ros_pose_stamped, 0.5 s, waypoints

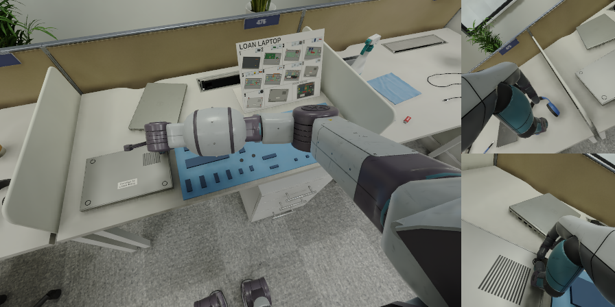R 699 130 773, 6 13 -99, 100 -4 6, 0, tips 24 44 133, 27 72 135, 9 55 84. L 460 601 1065, 0 1 -100, -100 -1 0, 20, tips 21 -30 153, 22 -86 154, 9 -54 93. Base. Head -17 58. Camera 179 -20 1435, 51 -15 -85, -29 -96 0
right_pose: {position: {x: 0.6993, y: 0.1298, z: 0.7726}, orientation: {x: -0.717, y: -0.694, z: -0.068, w: 0.024}}
right_gripper: {position: 0.0000}
right_thumb: {thumb_x: 0.0240, thumb_y: 0.0435, thumb_z: 0.1334}
right_index: {index_x: 0.0269, index_y: 0.0719, index_z: 0.1354}
right_middle: {middle_x: 0.0090, middle_y: 0.0549, middle_z: 0.0842}
left_pose: {position: {x: 0.4600, y: 0.6007, z: 1.0650}, orientation: {x: -0.709, y: 0.705, z: 0.001, w: 0.003}}
left_gripper: {position: 0.0198}
left_thumb: {thumb_x: 0.0214, thumb_y: -0.0301, thumb_z: 0.1531}
left_index: {index_x: 0.0224, index_y: -0.0863, index_z: 0.1544}
left_middle: {middle_x: 0.0086, middle_y: -0.0543, middle_z: 0.0930}
base: {forward: 0.0000, left: 0.0000, turn_left: 0.000}
head: {pan: -0.290, tilt: 1.009}

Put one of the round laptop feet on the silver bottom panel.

right_pose: {position: {x: 0.6994, y: 0.1299, z: 0.7721}, orientation: {x: -0.717, y: -0.694, z: -0.068, w: 0.024}}
right_thumb: {thumb_x: 0.0250, thumb_y: 0.0475, thumb_z: 0.1321}
right_index: {index_x: 0.0272, index_y: 0.0694, index_z: 0.1342}
right_middle: {middle_x: 0.0089, middle_y: 0.0549, middle_z: 0.0822}
left_pose: {position: {x: 0.4601, y: 0.6009, z: 1.0655}, orientation: {x: -0.709, y: 0.705, z: 0.003, w: 0.001}}
left_gripper: {position: 0.0195}
left_thumb: {thumb_x: 0.0218, thumb_y: -0.0302, thumb_z: 0.1528}
left_index: {index_x: 0.0218, index_y: -0.0861, index_z: 0.1553}
left_middle: {middle_x: 0.0085, middle_y: -0.0544, middle_z: 0.0934}
base: {forward: 0.0001, left: 0.0004, turn_left: 0.000}
